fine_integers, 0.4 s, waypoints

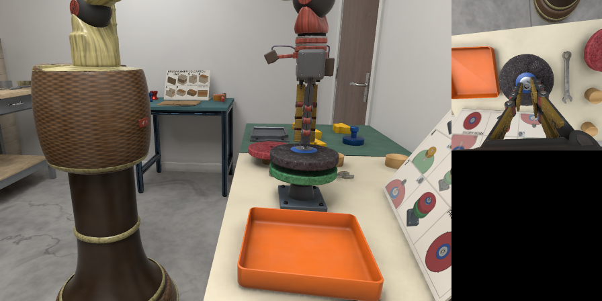R 775 -296 158, 0 0 -100, -11 99 0, 18. Camera 800 -1010 324, -27 92 -28, 96 28 0
77485,-29618,15830,1806,-31362,-38,1825

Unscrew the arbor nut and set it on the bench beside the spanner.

77383,-29580,15765,14799,-27701,-64,941
